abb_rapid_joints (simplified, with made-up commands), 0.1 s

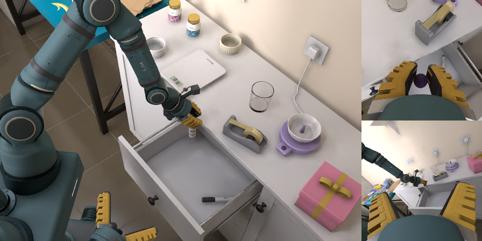R joints 5 10 -4 147 97 63 35, 405 -59 549, 41 91 -7, 86 -41 -32, 87. L joints 25 32 -9 125 163 26 -11, 519 395 302, 66 9 -74, 14 -99 0, 20. Torso joints 101. Camera 538 -372 1310, -6 60 -80, 99 11 1
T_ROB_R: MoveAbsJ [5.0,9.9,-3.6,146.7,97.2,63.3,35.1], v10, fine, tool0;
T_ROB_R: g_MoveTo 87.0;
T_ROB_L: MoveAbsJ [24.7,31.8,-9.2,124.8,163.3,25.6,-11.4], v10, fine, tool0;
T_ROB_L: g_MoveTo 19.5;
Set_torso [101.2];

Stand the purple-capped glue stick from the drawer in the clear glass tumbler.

T_ROB_L: MoveAbsJ [18.0,27.6,-14.2,120.2,161.7,17.1,-5.3], v400, fine, tool0;
T_ROB_L: g_MoveTo 11.6;
